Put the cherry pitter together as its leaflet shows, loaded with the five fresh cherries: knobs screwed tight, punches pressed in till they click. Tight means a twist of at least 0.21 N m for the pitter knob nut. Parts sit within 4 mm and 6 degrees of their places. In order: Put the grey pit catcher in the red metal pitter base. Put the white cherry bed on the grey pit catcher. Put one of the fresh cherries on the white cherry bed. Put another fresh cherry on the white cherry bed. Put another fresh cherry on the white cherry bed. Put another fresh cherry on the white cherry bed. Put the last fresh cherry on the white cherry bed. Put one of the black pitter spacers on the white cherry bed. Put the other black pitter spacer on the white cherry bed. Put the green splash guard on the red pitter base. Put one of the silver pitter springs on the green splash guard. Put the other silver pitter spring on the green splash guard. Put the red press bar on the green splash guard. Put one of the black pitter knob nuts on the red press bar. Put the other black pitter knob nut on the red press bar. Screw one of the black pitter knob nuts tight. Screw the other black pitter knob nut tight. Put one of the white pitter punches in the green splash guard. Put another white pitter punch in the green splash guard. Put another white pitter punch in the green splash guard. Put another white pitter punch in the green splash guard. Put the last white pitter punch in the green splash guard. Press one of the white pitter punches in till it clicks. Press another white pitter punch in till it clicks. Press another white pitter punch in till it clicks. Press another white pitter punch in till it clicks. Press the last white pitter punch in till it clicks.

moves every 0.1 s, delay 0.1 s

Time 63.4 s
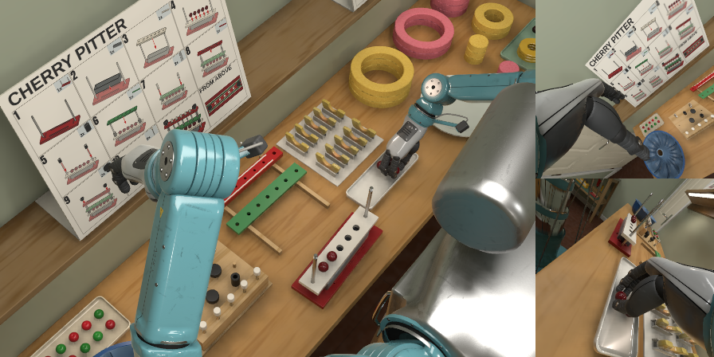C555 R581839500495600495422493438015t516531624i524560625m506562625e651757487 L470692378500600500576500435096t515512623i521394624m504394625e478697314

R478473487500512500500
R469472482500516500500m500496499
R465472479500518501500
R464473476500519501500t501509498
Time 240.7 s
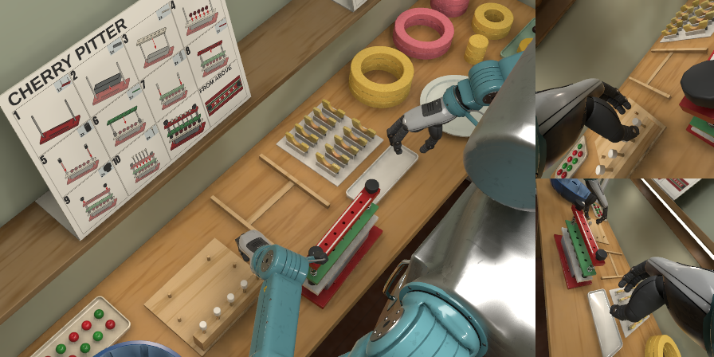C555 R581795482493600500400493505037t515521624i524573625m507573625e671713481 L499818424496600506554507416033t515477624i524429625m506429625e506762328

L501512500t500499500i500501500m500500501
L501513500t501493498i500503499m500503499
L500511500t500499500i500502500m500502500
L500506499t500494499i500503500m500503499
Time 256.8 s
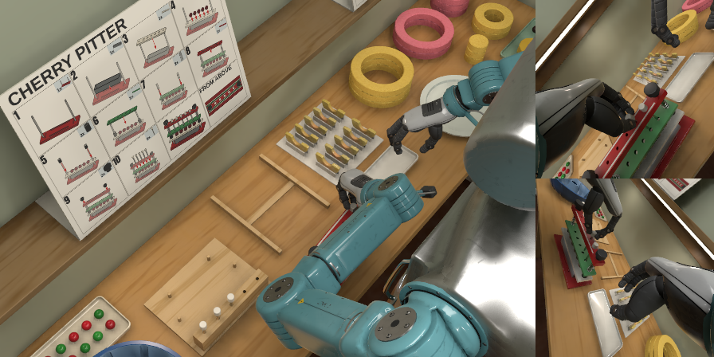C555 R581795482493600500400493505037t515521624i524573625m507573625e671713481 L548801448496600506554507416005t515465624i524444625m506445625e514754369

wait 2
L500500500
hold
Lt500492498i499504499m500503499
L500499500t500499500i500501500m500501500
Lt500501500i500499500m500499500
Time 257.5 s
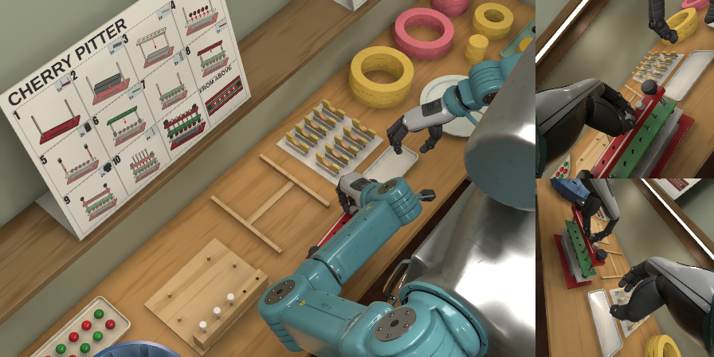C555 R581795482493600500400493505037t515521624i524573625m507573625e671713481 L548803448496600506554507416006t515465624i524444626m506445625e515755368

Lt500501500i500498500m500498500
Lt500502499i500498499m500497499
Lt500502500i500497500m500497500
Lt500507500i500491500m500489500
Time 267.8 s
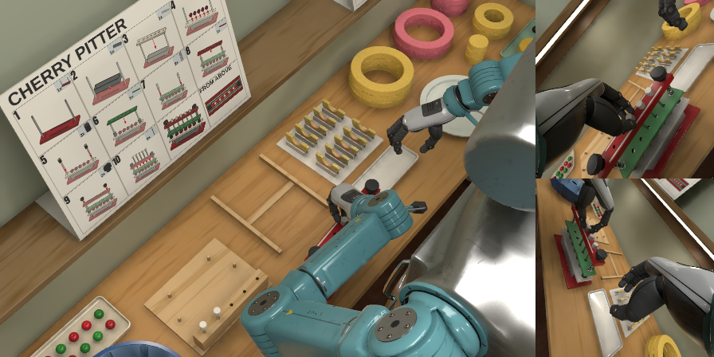C555 R581795482493600500400493505037t515521624i524573625m507573625e671713481 L543802441496600506554507416009t515466624i525441626m506443626e508754363

Lt500507499i500491499m500491499
Lt500506500i499493500
Li499495500m500494500
Li499499500
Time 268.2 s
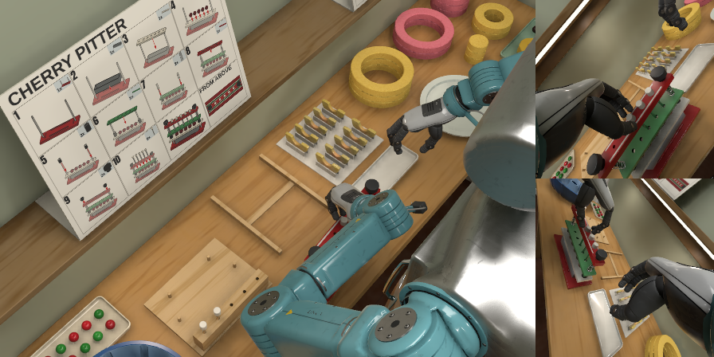C555 R581795482493600500400493505037t515521624i524573625m507573625e671713481 L543802441496600506554507416021t515471624i525434625m506435625e508754363

L500499500
L500497500
L499492500m500501500
L497485499
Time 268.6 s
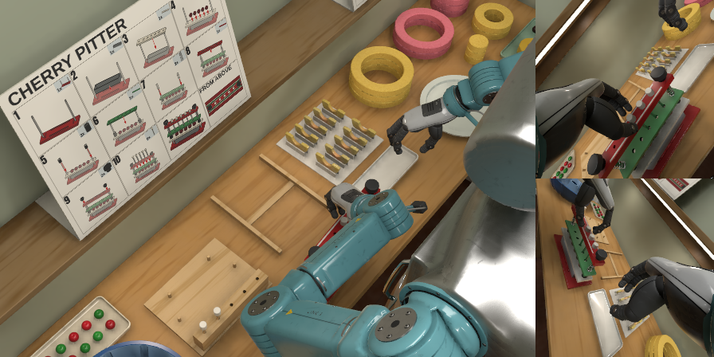C555 R581795482493600500400493505037t515521624i524573625m507573625e671713481 L543802441496600506554507416024t515473624i524434625m506433625e508754363

L489482495
L475482487
L463485481e470487475
L455489476e466484467
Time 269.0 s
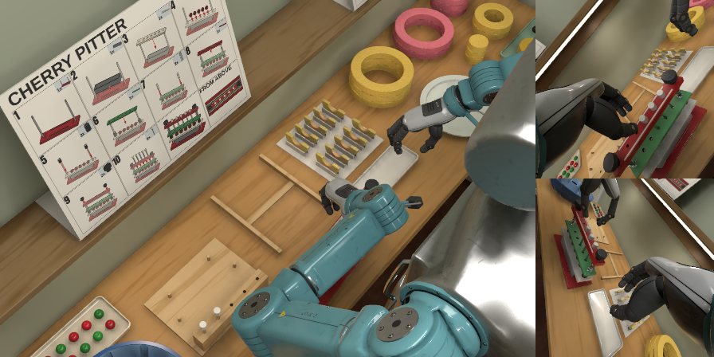C555 R581796482492600500400493505037t515521624i524573625m507573625e671713481 L538795439496600506554507416024t515473624i524433625m506434625e503752361

L452494474e468484460
L452499473e472485456
L452505472e477485455
L453510472e481485455
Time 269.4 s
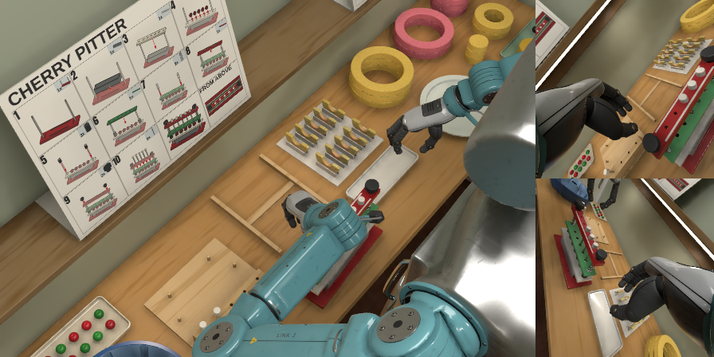C555 R581795482493600500400493505037t515521624i524573625m507573625e671713481 L519792428496600506554507416024t515473624i524433625m506434625e490745345

L454515472
L456519472
L458525471
L461529472
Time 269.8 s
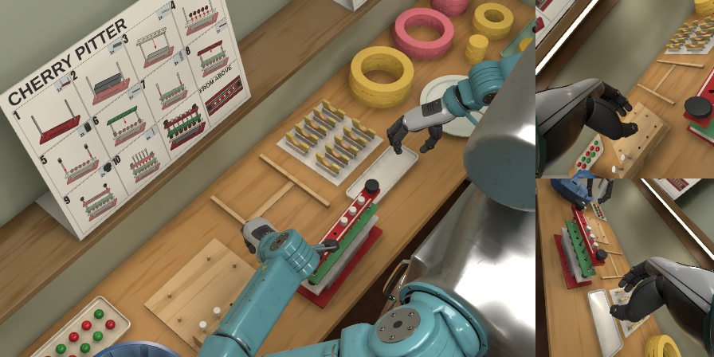C555 R581795482493600500400493505037t515521624i524573625m507573625e671713481 L499798416496600506554507416024t515473624i524433625m506434625e484739327

L464532474
L468534476e502496481
L474530480
L483522485
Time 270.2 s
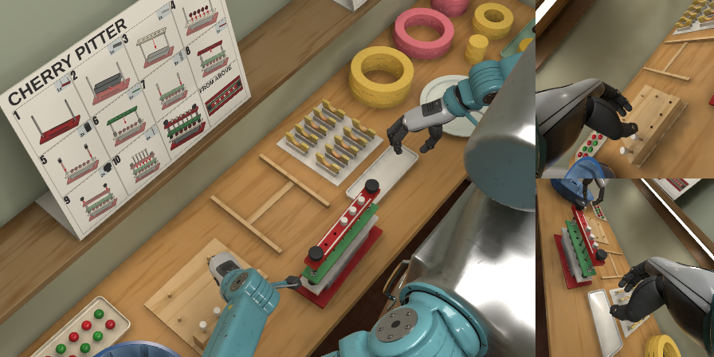C555 R581795482493600500400493505037t515521624i524573625m507573625e671713481 L484811405496600506554507416024t515473624i524433625m506434625e485737315

L490513491
L496505497
L499502499
hold
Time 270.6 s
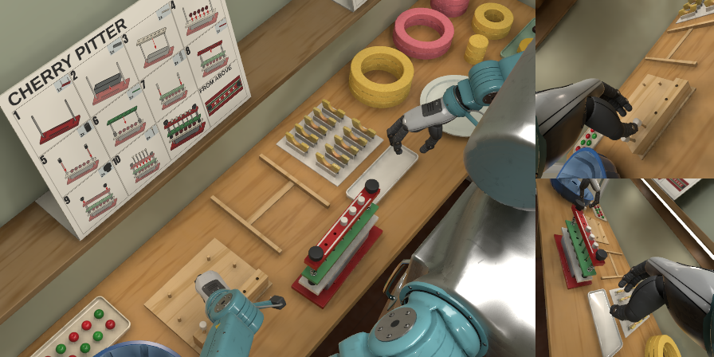C555 R581795482493600500400493505037t515521624i524573625m507573625e671713481 L479817401496600506554507416024t515473624i524433625m506434625e485738313

hold
hold
L501506500
L501513500
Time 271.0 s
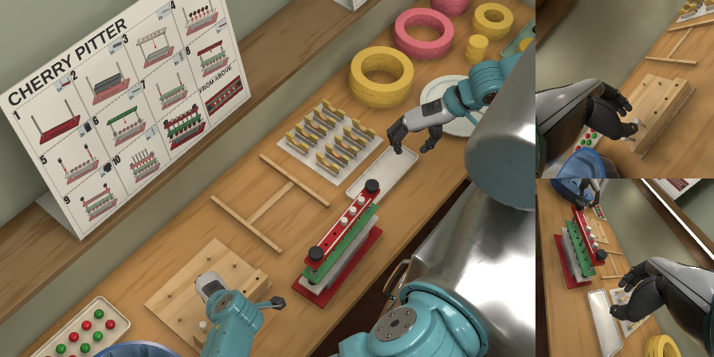C555 R581795482493600500400493505037t515521624i524573625m507573625e671713481 L479818401496600506554507416024t515473624i524433625m506434625e485738313

L501515500
L500512500
L500507500
L500502500500501500500
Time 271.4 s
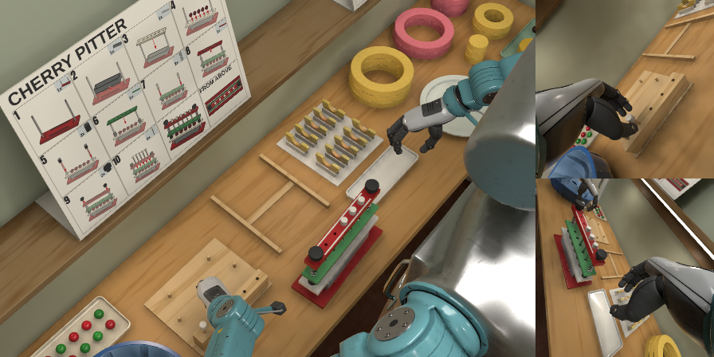C555 R581795482493600500400493505037t515521624i524573625m507573625e671713481 L479823401496600506554507416024t515473624i524433625m506434625e487741314

L500500500
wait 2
Lt500495500i500505500m500505500
hold
Lt500495500i500505500m500505500
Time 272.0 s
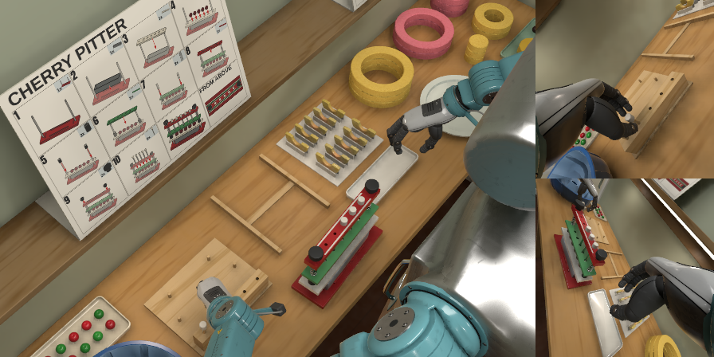C555 R581795482493600500400493505037t515521624i524573625m507573625e671713481 L479823401496600506554507416022t515472624i524434625m506435625e487741314

Lt500495500i500506500m500505500
Lt500495500i500505500m500505500
Li500506500m500505500
Lt499500500m500503500
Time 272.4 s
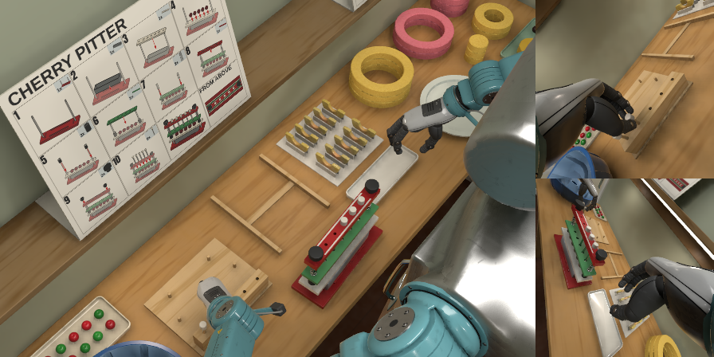C555 R581795482493600500400493505037t515521624i524573625m507573625e671713481 L479823401496600506554507416010t515466625i524441626m506441626e487741314

Lt500494498i499503499m500502499
Lt501487495i499505497m500504497
Lt502482493i499506497m499506496
L500495500t502484494i499507497m499507496
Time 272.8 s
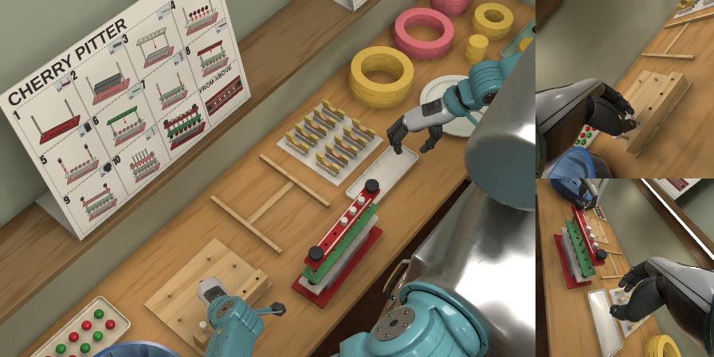C555 R581795482493600500400493505037t515521624i524573625m507573625e671713481 L479823401496600506554507416007t515465624i524443626m507443626e487741314

L500484500
L499475500m500508497
L500471500
L504471503
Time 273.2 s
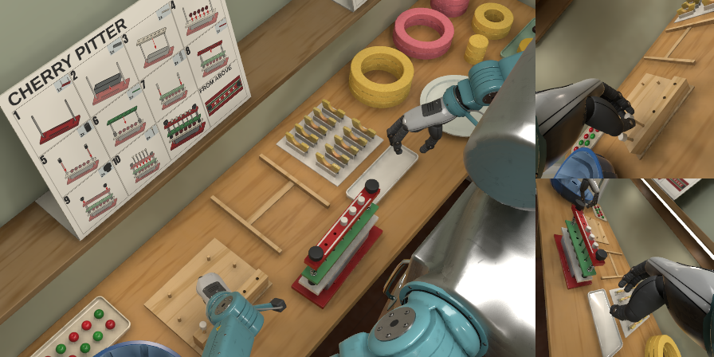C555 R581795482493600500400493505037t515521624i524573625m507573625e671713481 L479818401496600506554507416005t516463624i524443625m506443625e486738313

L511473507e493490502
L520474514e494495510
L530474520
L537473524
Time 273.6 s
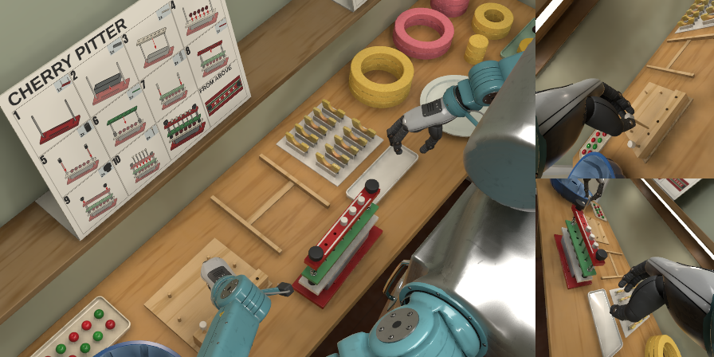C555 R581796482493600500400493505037t515521624i524573625m507573625e671713481 L483806404496600506554507416005t516463624i524443625m507443625e483734313

L539473525
L540474526
L541475526e503509539
L541476526e505508543
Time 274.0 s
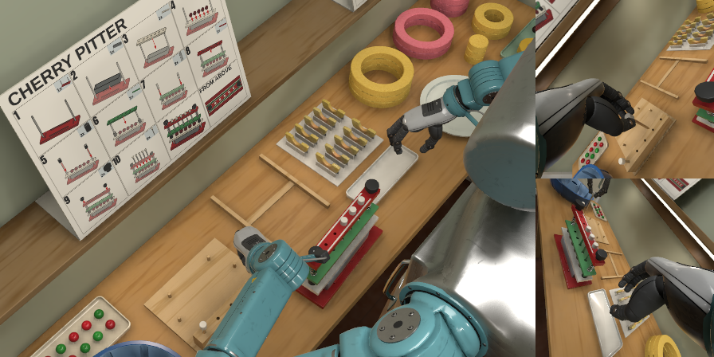C555 R581795482493600500400493505037t515521624i524573625m507573625e671713481 L499795414496600506554507416005t516463624i524443625m507443625e483738324

L541477526e508508545
L543478525e513509547
L544480525e517508548
L544485524e521508547
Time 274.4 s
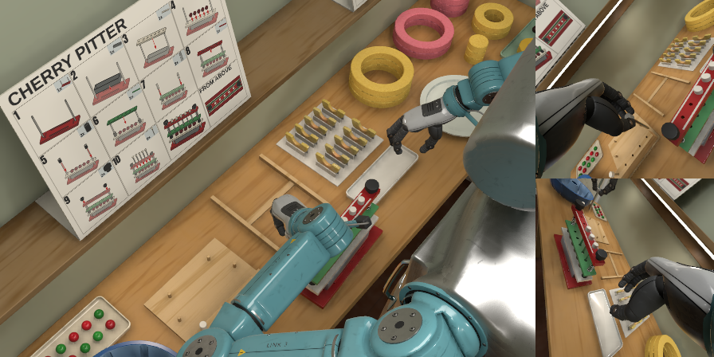C555 R581795482493600500400493505037t515521624i524573625m507573625e671713481 L517785425496600506554507416005t516463624i524443625m507443625e487741343

L543492522e525509543
L537497517e523508533
L526502510e517506521
L515504505
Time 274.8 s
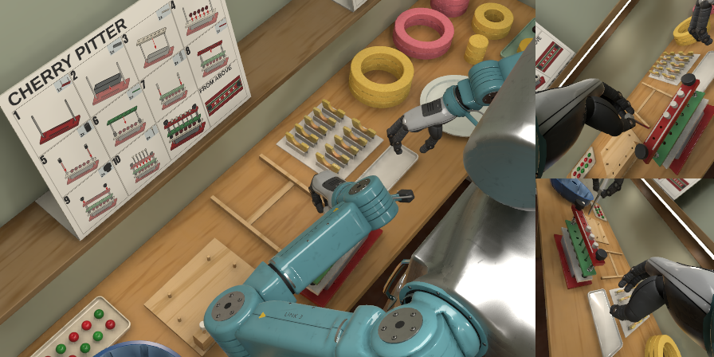C555 R581796482493600500400493505037t515521624i524573625m507573625e671713481 L534781434496600506554507416005t516463624i524443625m507443625e496745360

L507503502
hold
L501500501
hold
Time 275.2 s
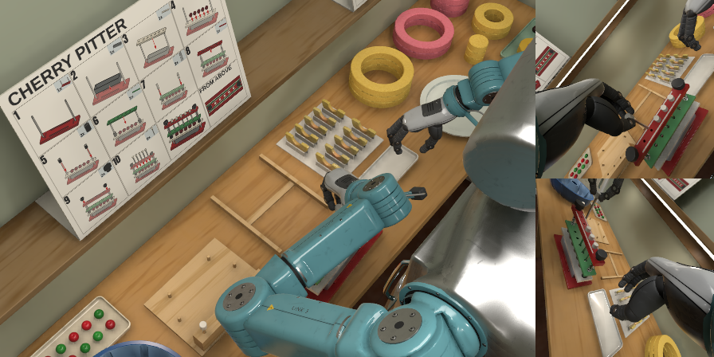C555 R581795482493600500400493505037t515521624i524573625m507573625e671713481 L539782435496600506554507416005t516463624i524443625m507443625e499746363

L500500500
hold
hold
hold
L498505500
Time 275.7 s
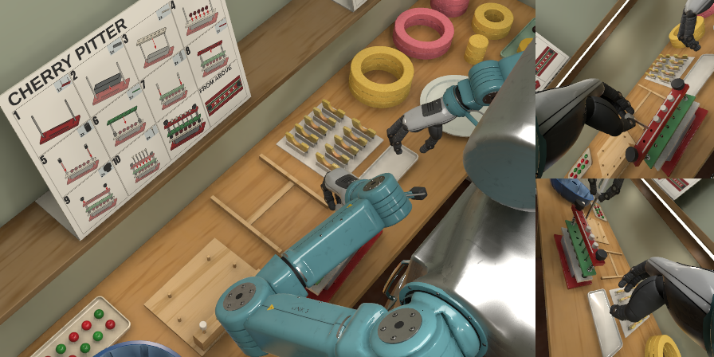C555 R581795482493600500400493505037t515521624i524573625m507573625e671713481 L539782435496600506554507416005t516463624i524443625m507443625e499746363

L497510500
L497511499
L499509499
L500508500
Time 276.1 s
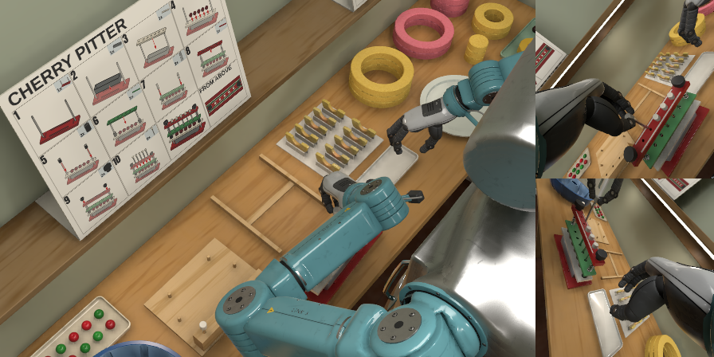C555 R581795482493600500400493505037t515521624i524573625m507573625e671713481 L538785435496600506554507416005t516463624i524443625m507443625e499747362

L500507500t502487496i498508497m499509496
hold
hold
hold
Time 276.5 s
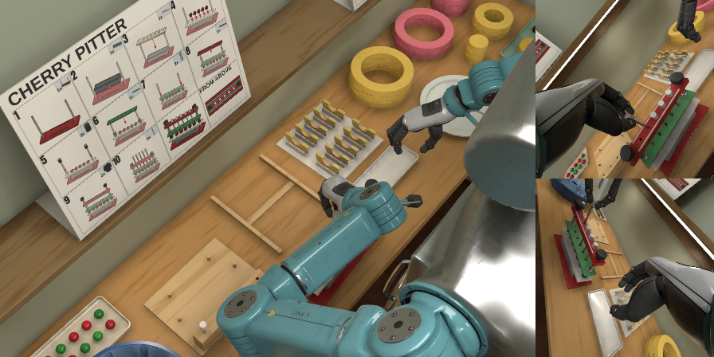C555 R581795482493600500400493505037t515521624i524573625m507573625e671713481 L538788435496600506554507416005t516464624i524444625m506443625e499748361

L500508500
L500515500
L501519499
L501519499e503504497
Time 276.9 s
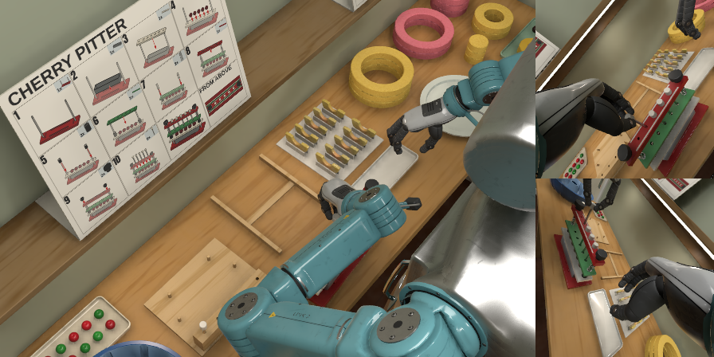C555 R581795482493600500400493505037t515521624i524573625m507573625e671713481 L538791435496600506554507416005t516464624i524444625m506444625e500749360

L501519499e503504497
L501519500e504505497
L501517500t501485495m500507496e504505497
L501514499e504504498
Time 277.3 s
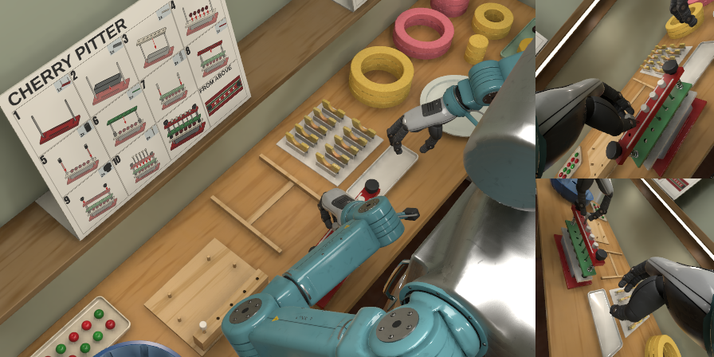C555 R581795482493600500400493505037t515521624i524573625m507573625e671713481 L538799435496600506554507416005t516464624i524444625m506444625e502751358

L501508499
L500503500
L500501500
hold
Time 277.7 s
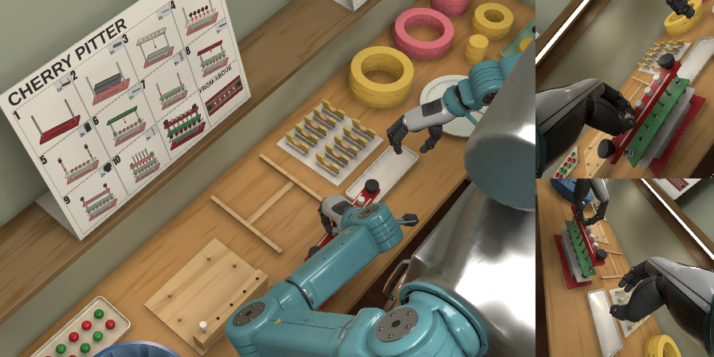C555 R581795482493600500400493505037t515521624i524573625m507573625e671713481 L538803435496600506554507416005t516464624i524444625m507443625e502752358

hold
Lt500493498i499504499m500504498
L500499500t500501500i500501500m500501500
Li500499500m500499500
Lt500501500i500498500m500498500
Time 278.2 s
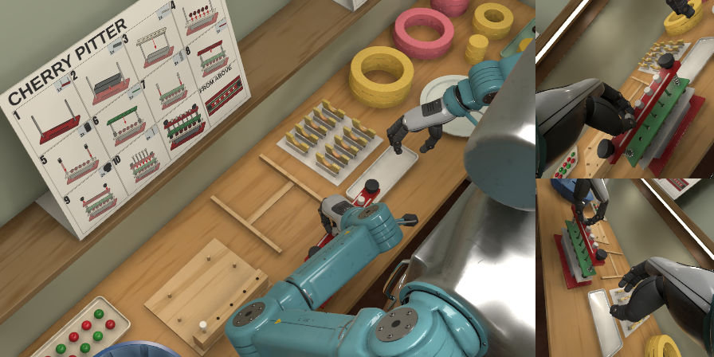C555 R581795482493600500400493505037t515521624i524573625m507573625e671713481 L539803435496600506554507416007t516465624i525443625m507443625e502752358

Lt500501500i500497500m500497500
Lt500502500i500497500m500497500
Lt500507500i500492500m500492500
Li499493500m500494500
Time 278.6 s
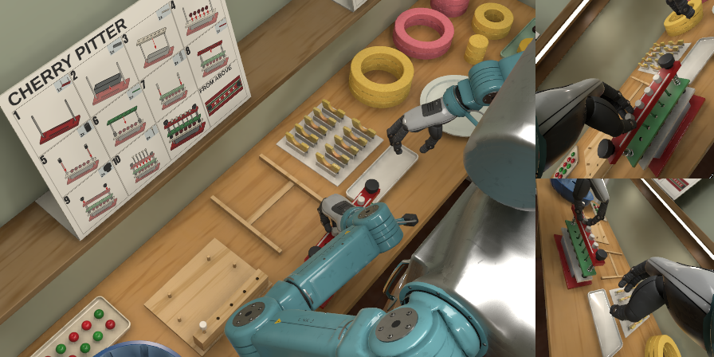C555 R581795482493600500400493505037t515521624i524573625m507573625e671713481 L538802435496600506554507416011t516467624i525440625m507440625e502752358

Lt499504500i499495500
Lt499502500
L500499500
L500498500
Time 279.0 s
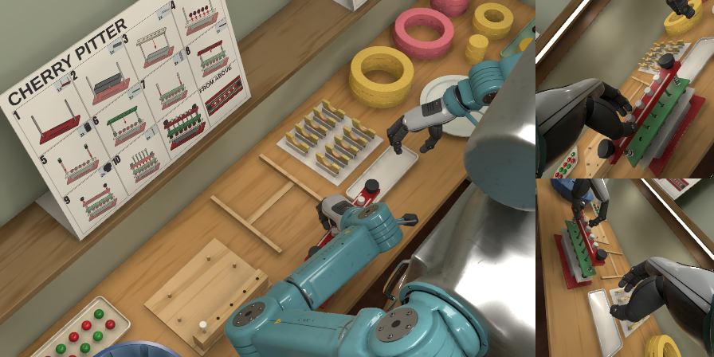C555 R581795482493600500400493505037t515521624i524573625m507573625e671713481 L538802435496600506554507416023t515472624i524434625m507434625e502752358

L499493500
L498486499
L490481496
L479479492
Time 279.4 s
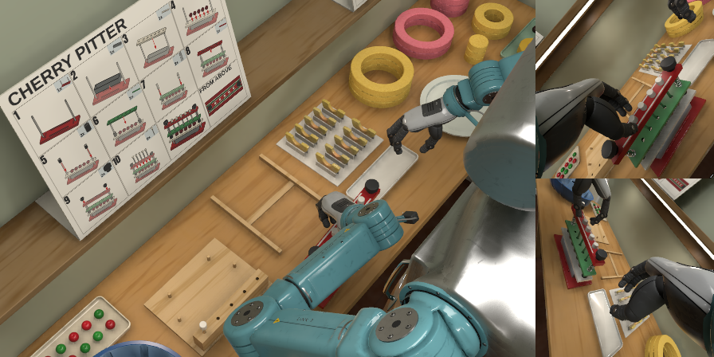C555 R581795482493600500400493505037t515521624i524573625m507573625e671713481 L538799434496600506554507416024t515473624i524434625m507434625e502751358

L467482487e475484481
L459486482e472481472
L455490479e473482465
L454495477e476482460
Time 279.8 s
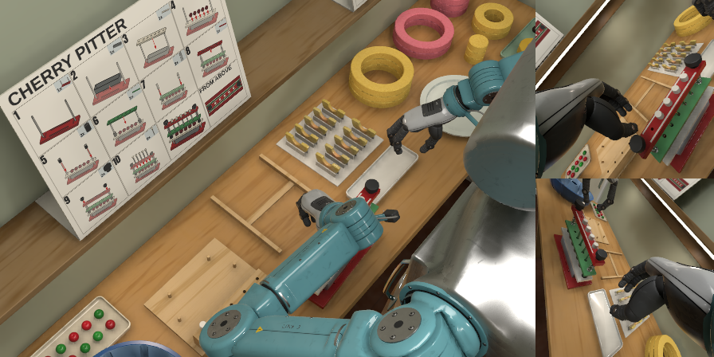C555 R581795482493600500400493505037t515521624i524573625m507573625e671713481 L526792429496600506554507416024t515473624i524434625m507434625e492745350

L454502476e481483459
L455506475e485484458
L457511474e490485459
L458515473e493486461
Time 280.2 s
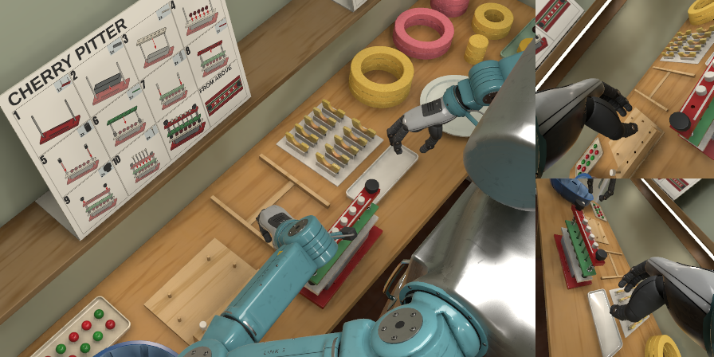C555 R581796482493600500400493505037t515521624i524573625m507573625e671713481 L507792420496600506554507416024t515473624i524434625m507434625e484738333

L460520473e497488464
L462523473e500491468
L464526473e502493472
L467529473e503496476
